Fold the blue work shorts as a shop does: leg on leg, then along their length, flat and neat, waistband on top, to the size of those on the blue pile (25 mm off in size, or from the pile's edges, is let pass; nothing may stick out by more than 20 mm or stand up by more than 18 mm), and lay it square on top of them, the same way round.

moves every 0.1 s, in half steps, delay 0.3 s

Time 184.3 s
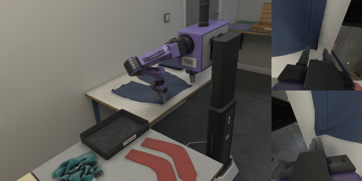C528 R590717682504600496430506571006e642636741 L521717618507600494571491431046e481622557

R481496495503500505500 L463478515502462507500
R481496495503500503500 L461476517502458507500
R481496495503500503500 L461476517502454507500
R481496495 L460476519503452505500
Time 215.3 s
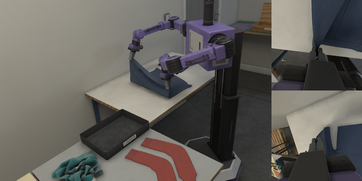C528 R467672722462592492567534567006e566611758 L536704639507599493573500568011e538627562

R478500463500492500500 L499500481500494500500 B500500484
R476500463500492500500 L499500479500492500500 B500500483
R475500461500492500500 L497500479500492500500 B500500482
R474498458500492500500 L498500477500492500500 B500500481
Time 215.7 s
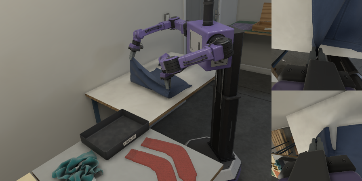C528 R468672723461592492567534566006e567612759 L537704639507599492574500568011e535627563

R475498454500492500500 L498498477498492500500 B500500480
R471498451500490500500 L498498475498490500500 B500500480
R469500451500490500500 L499500473500490500500e503500472 B500500479
R468500448500490502500 L497500472500490500500e504504470 B500500479
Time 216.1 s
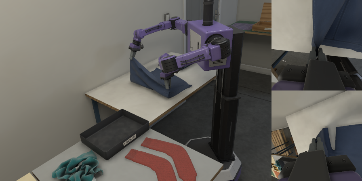C528 R469672724461592492568534566006e568613760 L536704640507599493574500567011e532626564

R468498446500490502500 L499500471500490498500e504504470 B500500478
R467498444500490500500 L497500470500490498500 B500500477
R465498443500490500500 L497500470500490500500 B500500476
R463498443500488500500 L497500470500488500500 B500500476
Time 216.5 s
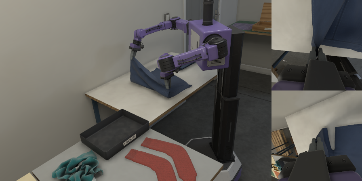C528 R470672725461592493568534565006e568613760 L537704641507599492575500566011e528626564

R464500441500488500500 L496500468500488500500 B500500476
R462498439500488500500 L498500467500488500500 B500500475
R463500437500488500500e449510474 L497500464498488500500 B500500474
R461498436501488502500 L498500467498488500500e503500466 B500500474
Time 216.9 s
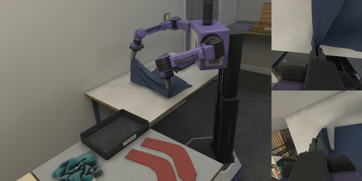C528 R470672726461592493569534564006e570613760 L537704641507599492575500566011e524625566

R459500436500486502500 L496500466498486500500e503502464 B500500474
R457500435500486502500 L496500466500486500500e503502464 B500500474
R457498433500486500500 L497500464500486500500 B500500474
R458498431500488500500 L495500462500486500500 B500500474
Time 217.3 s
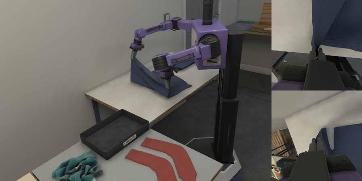C528 R471672727461592493569534564006e571614760 L537704642507599492576500565011e519624567

R458498431500488500500 L497500462500488500500 B500500473
R458498431500488500500 L497500464500488500500 B500500473
R457498433500486502500 L497500464500488500500 B500500473
R456498431500486502500 L497500464500486500500 B500500474
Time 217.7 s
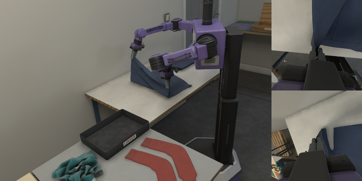C528 R471672728461592493569534564006e572616759 L537704642507599492576500565011e515624568

R456500431500486502500 L495500462500486500500e504498460 B500500474
R456500431500486500500 L495500462498486500500e504500460 B500500474
R456500431502486500500 L497500462498486500500 B500500473
R457498433502486500500 L497500464498486500500 B500500473
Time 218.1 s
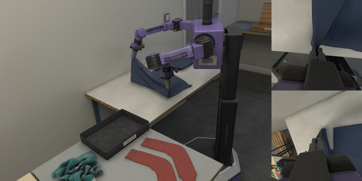C528 R472672728461592493569534564006e573616757 L537704642507599492576500565011e510622570

R457498433500486500500e448506460 L497500464500486500500 B500500474
R457498433500488500500e452506461 L497500464500486500500 B500500475
R456500431500488500500e451508458 L497500464500486500500 B500500475
R458500431500488502500e454506461 L495500464500488500500 B500500475
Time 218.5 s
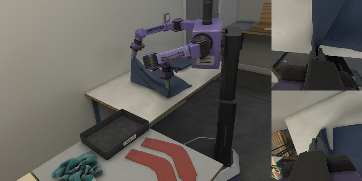C528 R472672728461592494569534564006e574616754 L537704642507599492576500565011e506622572

R457498433500486502500e453506459 L497500464500488500500 B500500476
R459498436500486502500 L496500466500488500500 B500500476
R461498436500488500500 L498500467500488500500 B500500477
R460500438500488500500 L496500466500488500500 B500500477
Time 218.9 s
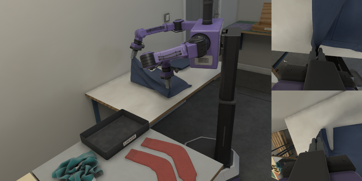C528 R471672728461592494569534564006e574617751 L537704642506599492576500565011e502621574

R460498438500488500500 L496500466500488500500 B500500478
R462500441500488500500e458506456 L496500468498488500500 B500500478
R464498441500488500500 L498500468498488500500 B500500479
R465500443500490502500 L497500470498488500500 B500500480
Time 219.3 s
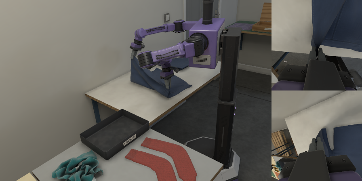C528 R471672727461592493569534564006e575617747 L537704642506599492576500565011e499620575

R464498445501490502500 L497500470500488500500e506504460 B500500481
R466498448501490502500 L497498470500490500500 B500500481
R466498448502490500500 L497500472500490500500 B500500482
R467498450500490500500 L499498473500490500500 B500500483
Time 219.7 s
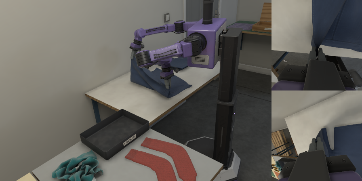C528 R471672727461592493569534564006e575617743 L537704641507599492576500565011e496619577

R469500453500490500500 L498500475500490500500 B500500484
R472500456500490500500 L498500477500492500500 B500500484
R474500456500492500500 L498500477500492500500 B500500485
R476498459500492500500 L498500477500492500500 B500500487
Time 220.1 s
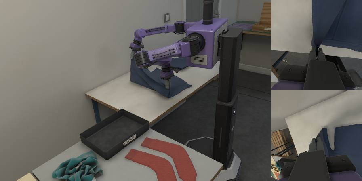C528 R470672726461592493568534565006e575617738 L537704641507599492575500566011e494620577

R476498459500492502500e474506464 L500500477500492500500 B500500488
R477498461500492502500e476510465 L499500479500492500500 B500500489
R478500465500494502500e477504467 L499500481 B500500489
R481500470500494500500e478504465 L498500483498494500500 B500500491
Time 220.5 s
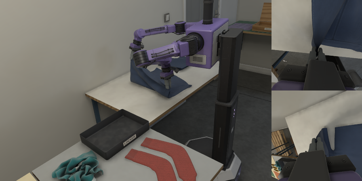C528 R470672725461592493568534565006e575617733 L537704641507599492575500566011e493619578

R482498473 L500500485498494500500 B500500492
R484498473500494500500 L500500485500494500500 B500500493
R486498476 L499500487 B500500493
R487500480 L499500489500496500500 B500500495
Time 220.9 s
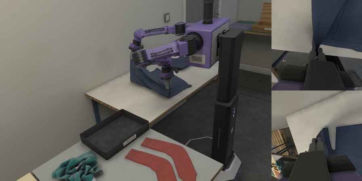C528 R469672724461592492567534566006e574618729 L536704640507599492574500567011e492619578

R488498482500496500500 L500500492500496500500 B500500496
R491500487 L500500492 B500500497
R493498488 L500500492
R495500488 L500500494500498498500
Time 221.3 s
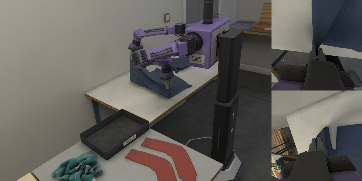C528 R468672722461592492567534566006e573618725 L536704639507599492574500567011e491619578

R494498490502498500500 L501500494
R496498493 L501500496
hold
hold
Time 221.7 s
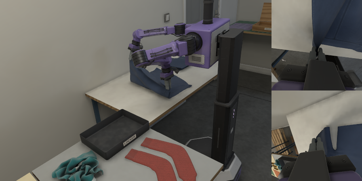C528 R467672721461592492566534567006e572618723 L536704639507599493573500568011e491619577

R500500500
hold
hold
hold
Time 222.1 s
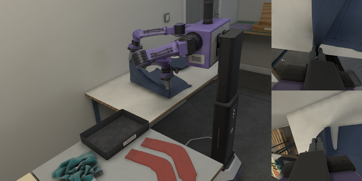C528 R467672720461592492566533567006e572618721 L536704638507599493573500569011e491619576

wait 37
R502486500 L507486506
R503472503 L515472512498500501500
R505460503 L522460518
R509456506 L525456523497500503500
R512458509498498501500 L528454526497498503500
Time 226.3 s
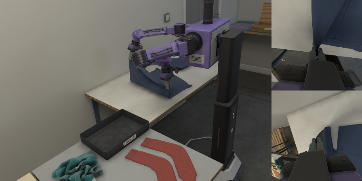C528 R467671720461592492566534567006e572617721 L537704638508599493573499569011e491618576

R514458510 L530454526497498503500
R517464515 L534456527495498503500e493476566
R518468517498498501500 L534460529495498505500e495482569
R524474521498498501500 L535464532495500505500e497482576
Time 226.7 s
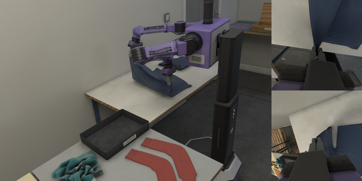C528 R468665721461592492565534568006e573614724 L541697642506599491572502569011e490615582

R525480523497498503500 L537470534495500505500
R528486526497498503500e532502545 L539478535495500505500
R532496529497498503500e534508546 L539488535495500505500
R536510536495498503500e541518548 L537500534495500505500
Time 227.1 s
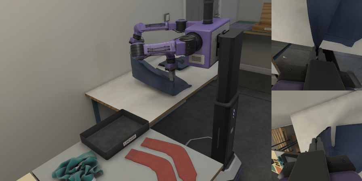C528 R471660724460591490564535568006e576612730 L546690646503599489572506569011e489612593

R543528542495498505500e552528555 L536512536494500507500
R549548550492500506500 L538524537494500507500
R558566556492500508500 L538534537494500507500
R563578562492500508500 L538540537492500506500
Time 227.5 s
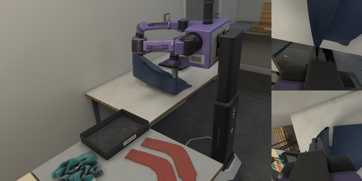C528 R476659729459590488563538568006e582613737 L552689652500599485571510569011e490609606

R564584564492498508500e576552550 L537542534492500508500e539526580
R563584562492498508500e574554542 L537542534492502508500e542528577
R561580559492498508500e568550534 L537540534494502509500e541530574
R558576556492498506500e564548525 L537538534494502509500e544526569
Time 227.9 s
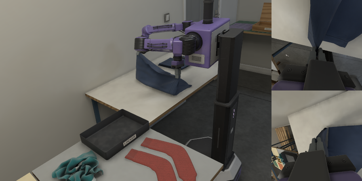C528 R485669737455588484561543566006e592619747 L557694658497598481571516569011e494611621

R556574556490498506500 L537538534494500509500e547526566
R554574553491498504500 L535538532494500509500e550524562
R554574553491498504500 L533538531496500507500e550522556
R553572553493498502500 L531536531496500507500e549526550
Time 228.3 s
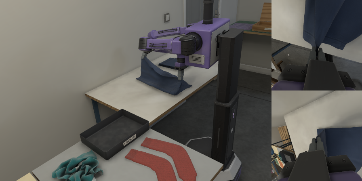C528 R494682747452585480558549565006e603627753 L563700663492597477571522567011e501615633

R551568550493498502500 L530534528496502507500e548524545
R548564547494500500500 L528532526496502507500e547524541
R546562545494500500500 L527530525496502507500e544522536
R542558544496500501500 L527528525498500508500e547522535
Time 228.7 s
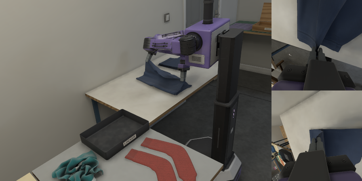C528 R502694755450583475557553563006e611634754 L568706668487596474569527567011e509619643

R541556542496500501500 L525526525498500508500e544522530
R540552537 L523526522498500508500
R536546536496500501500 L522524520
R535542534 L520522518499500506500
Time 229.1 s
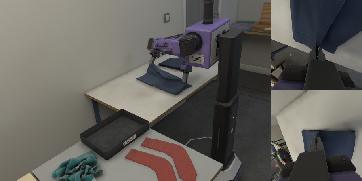C528 R510704763450582472556555562006e615638754 L572711673483594472569532565011e516623649

R531540531498498500500 L518520517
R528536528498498500500 L517518515499502504500
R523530522 L515516514499502504500
R516522517
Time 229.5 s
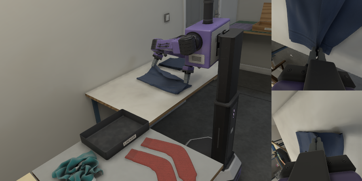C528 R515711768449581470556557560006e617641753 L576715676479593471567535565011e522625653

hold
R503504503 L502502500
hold
hold
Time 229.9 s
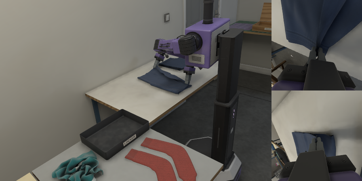C528 R519716772450581469555557560006e617643752 L578718678477593470567537564011e527627655

hold
hold
hold
hold
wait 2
